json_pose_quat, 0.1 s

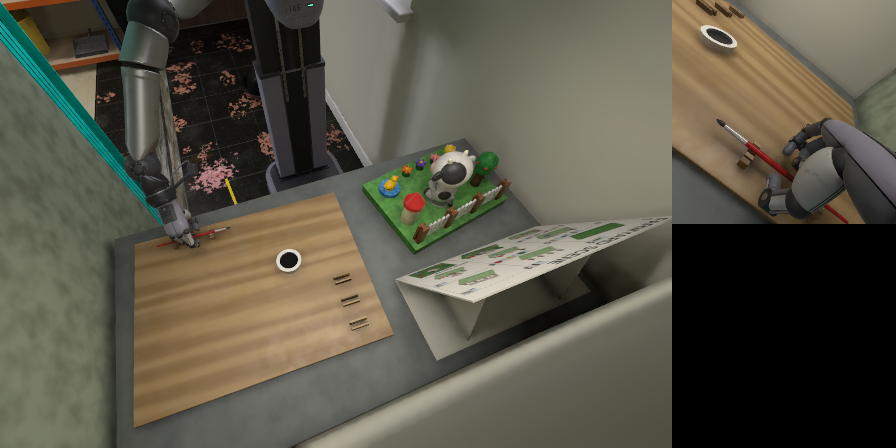R 548 -439 23, 2 23 -97, 100 -9 0, 15, tips 14 20 91, 14 59 92, 5 36 62, -8 34 55. Base. Camera 1037 -269 702, -50 21 -84, 37 93 1
{"arm": {"position": [0.548, -0.439, 0.023], "rotation": [0.079, -0.734, -0.670, -0.084], "gripper": 0.015, "thumb": [0.014, 0.020, 0.091], "index": [0.014, 0.059, 0.092], "middle": [0.005, 0.036, 0.062], "ring": [-0.008, 0.034, 0.055]}, "base": [0.000, 0.000, 0.000]}

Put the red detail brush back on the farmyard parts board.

{"arm": {"position": [0.547, -0.439, 0.058], "gripper": 0.028, "thumb": [0.012, 0.011, 0.091], "index": [0.013, 0.068, 0.092], "ring": [-0.008, 0.034, 0.056]}}
